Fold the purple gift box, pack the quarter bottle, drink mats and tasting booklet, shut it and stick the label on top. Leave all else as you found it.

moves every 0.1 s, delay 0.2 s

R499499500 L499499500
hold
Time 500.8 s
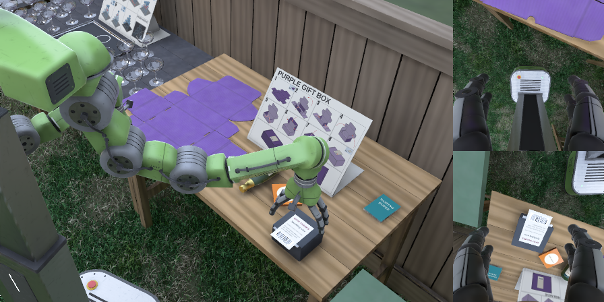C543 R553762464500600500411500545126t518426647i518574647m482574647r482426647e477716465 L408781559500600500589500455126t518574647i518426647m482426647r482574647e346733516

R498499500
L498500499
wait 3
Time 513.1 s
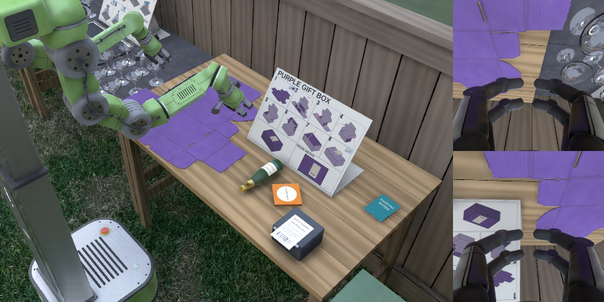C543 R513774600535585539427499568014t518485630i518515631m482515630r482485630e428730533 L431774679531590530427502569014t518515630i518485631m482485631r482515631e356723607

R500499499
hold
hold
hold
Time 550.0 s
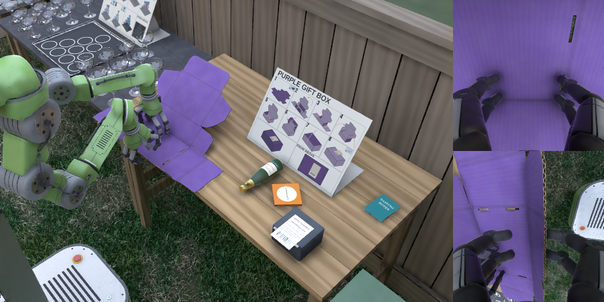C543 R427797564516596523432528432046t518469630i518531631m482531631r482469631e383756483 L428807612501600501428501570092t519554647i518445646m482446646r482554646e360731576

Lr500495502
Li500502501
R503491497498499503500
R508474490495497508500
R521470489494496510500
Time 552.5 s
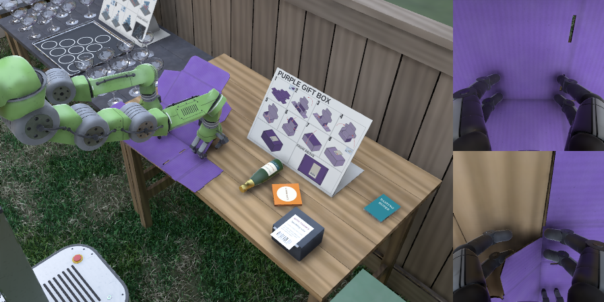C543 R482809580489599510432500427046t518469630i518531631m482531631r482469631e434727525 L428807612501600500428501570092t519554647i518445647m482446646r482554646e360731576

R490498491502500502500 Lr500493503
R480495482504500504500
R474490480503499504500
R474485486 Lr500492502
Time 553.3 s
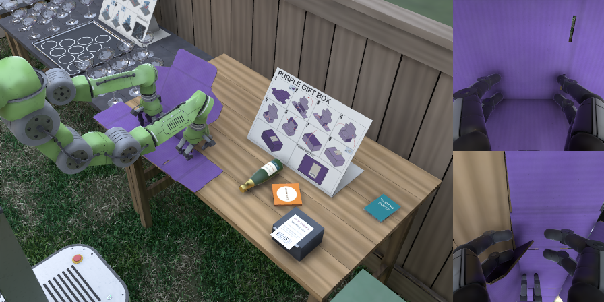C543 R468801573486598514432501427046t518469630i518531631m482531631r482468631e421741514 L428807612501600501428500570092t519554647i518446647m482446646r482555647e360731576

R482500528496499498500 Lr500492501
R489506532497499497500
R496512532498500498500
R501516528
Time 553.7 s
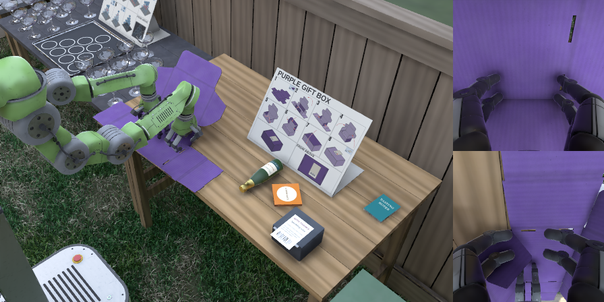C543 R459800582489599511432500427046t518469630i518531631m482531631r482469630e415742517 L428807612501600501428500570092t519554647i518446646m482446646r482555647e360731575

R502512517 Li500505502
R501503503
R497491483502500501500
R494479467502500502500 Li500506502r500492502
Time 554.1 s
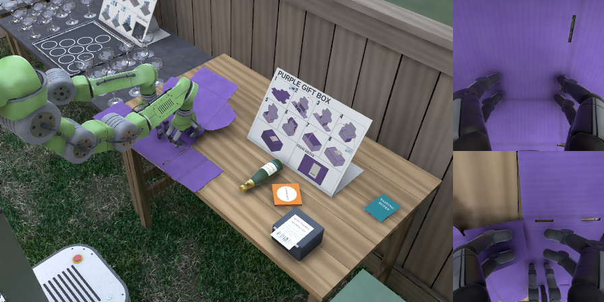C543 R458804591489599509432499427046t518469630i518531631m482531631r482470630e418737525 L428807612501600501428500570093t519554647i518445646m482446646r482554646e360731575

R495472460r500499501
R497469461501500501500
R498471461500500502500 Li500506502
R497476460498499502500
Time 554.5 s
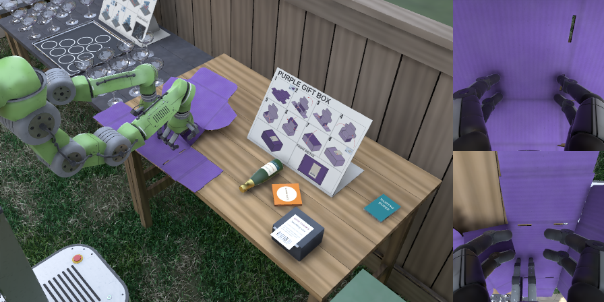C543 R456794577489599512432501427046t518469630i518531631m482531631r482469630e413742515 L428807612501600501428500570093t519554647i518445646m482446646r482554646e360731576

R493486457497499502500e488502477 Li500506502
R489496453497499503500e483503473 Le499506499
R487502451497500503500 Li500507502
R488505453497500503500
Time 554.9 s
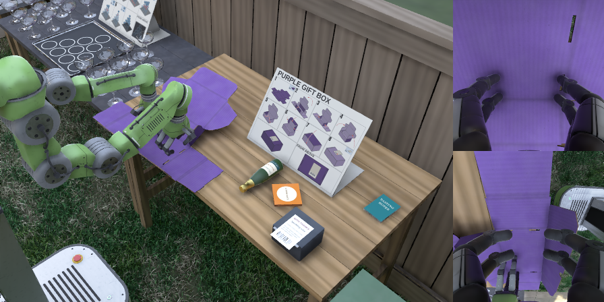C543 R454786559487599511432500427046t518469630i518531631m482531631r482469631e408744504 L428807612501600501428500570092t519554647i518445646m482446646r482554646e360731576

R491517465500500501500 Lr500491502
R495531479504500499500
R498544490506500497500
R501547499507501495500
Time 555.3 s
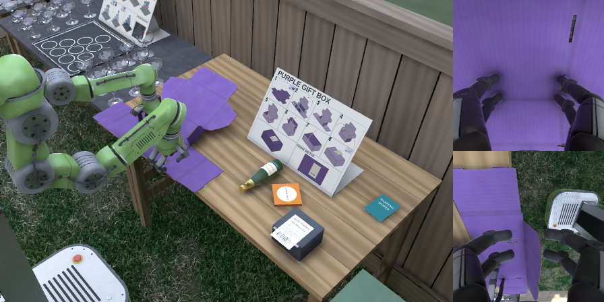C543 R449790542486598512432499427046t518469630i518531631m482531631r482469631e399747492 L428807612501600501428501570092t519554647i518446646m482446646r482555646e360731576

R508532512505501496500
R515515523 Lr500490502
R519505528
R518504529500500500500
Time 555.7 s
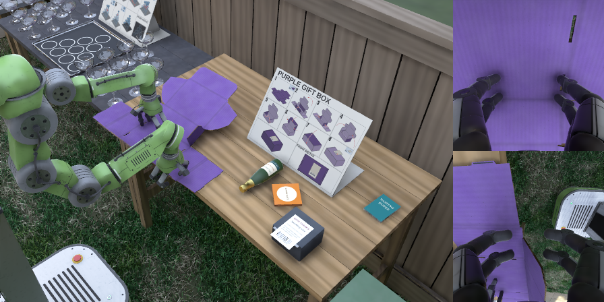C543 R451805544491597520432508428046t518469630i518531631m482531631r482469631e394756487 L428807612501600501428501570092t519554647i518446646m482446646r482555646e360731576

R517501530
R515499530
R508498531
R500498532m500498499 Li500507502
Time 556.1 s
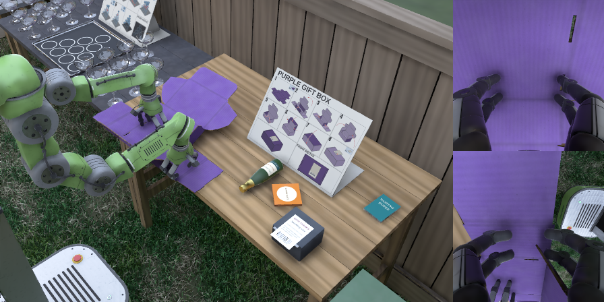C543 R459807556490597520432508427046t518469630i518531631m482532631r482469631e404754496 L428807612501600501428500570092t519554647i518446646m482446646r482555647e360731576

R491496529501501498500 Lr500489502
R484493525501501496500m500497499
R477491518502501493500
R472490512503501491500
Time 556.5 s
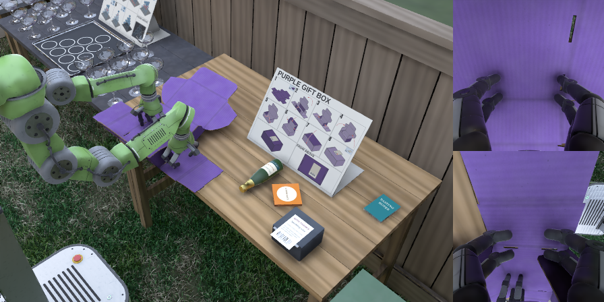C543 R457805568492598521432510428046t518469630i518531631m482532631r482469631e407751503 L428807612501600501428500570092t519554647i518446646m482446646r482555647e360731576

R468493505505501491500
R469497502505501492500
R481501500503501495500m500501501
R494501501
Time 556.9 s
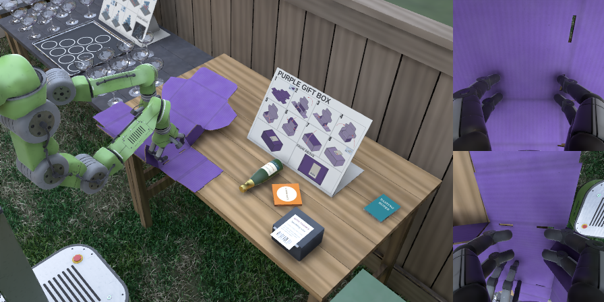C543 R445801572505596526433523430046t518469630i518531631m482529630r482469631e397755498 L428807612501600501428500570092t519554647i518445647m482446646r482554647e360731576

Rm500502501e498493497 Li500508502
hold
Rm500502500
R502498501499500501500t500498501i500502501m500504501r500498501
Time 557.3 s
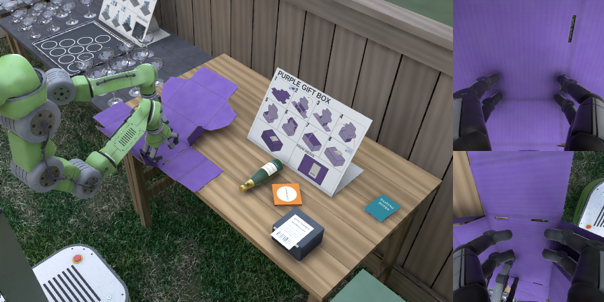C543 R442801572508596528433526431046t518469630i518531631m482529631r482469631e392756494 L428807612501600501428500570092t519554647i518445647m482446646r482554647e360731576

R511482504495499505500t500495507i500508509m500510509r500493508
R521464507491499509500t500490513i500512514m500515515r500489514 Lr500489501
R524457505490502510500t500491513m500511513 Li500508502
R520461502491506509500r500495507
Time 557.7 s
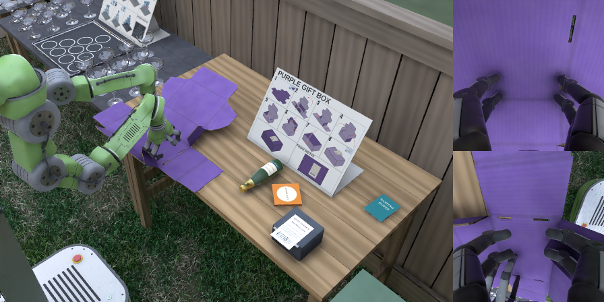C543 R445796573503597524432520429054t518466634i518536636m482536636r482464635e395754497 L428807612501600501428501570092t519554647i518445647m482446646r482554647e360731576

R513475501493516506500i500501502m500499502 Li500509502
R509489502495524503500t500498501
R507497502496528502500t500499500
R506498503497529501500t500499500 Lr500488502
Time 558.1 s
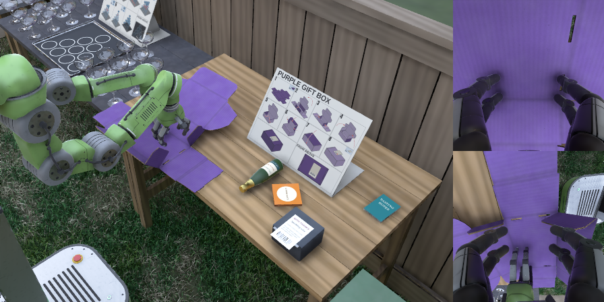C543 R451782573495599513420504440069t518458645i518543645m482544646r482457645e406741508 L428807612501600500428501570092t519554647i518445647m482446646r482554646e360731576

R506498504497529501500
R507498504497529501500
R507497504497529501500
R506498503497528501500
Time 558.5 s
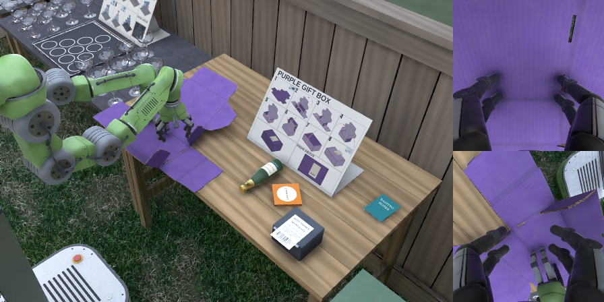C543 R454781574498600510402500479070t518457646i518543645m482543646r482457645e408738511 L428807612501600500428501570092t519554647i518445647m482446646r482554646e360731576

R506498503497528501500
R507498504497529501500 Li500510501
R507498503497529501500
R507497503497529501500
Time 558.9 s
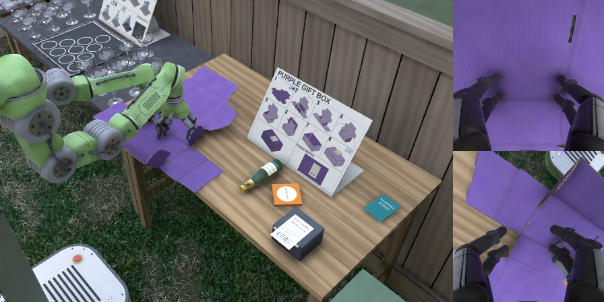C543 R457780575500600505402499521070t518457646i518543645m482543646r482457645e409734513 L428807612501600500428501570092t519554647i518445647m482446646r482554646e360731576

R506498503497529501500 Li500510502
R506498504497527500500 Lr500487503
R504499503498516500500
hold
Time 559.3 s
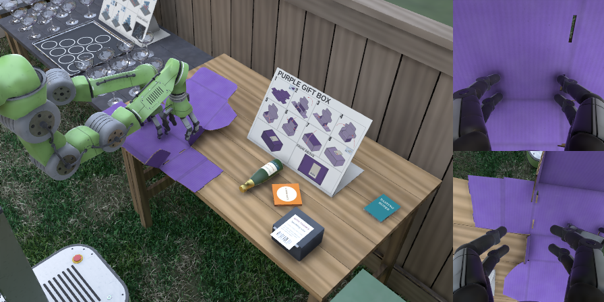C543 R459779576500600501421499561070t518457646i518543645m482543646r482457645e412729516 L428807612501600501428500570092t519554647i518446646m482446646r482555646e360731575

R501501500500501500500 Lr500487502
hold
hold
R492500506 L490495501499500501500t500497500i500509501m500504500r500492501
